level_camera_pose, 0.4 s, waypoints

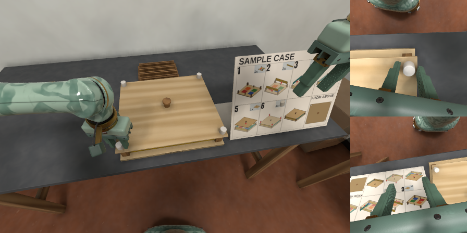R 291 210 243, 1 100 -1, -97 0 -24, 52. L -177 428 223, 0 100 0, -100 0 9, 32. Base. Head 0 52. Camera 516, 0 79 62, 100 0 0
R573552311501600499403500476052 L456607306500600500400500509032 B500500500 E500500

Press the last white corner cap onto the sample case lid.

L456607306500600500400500510032
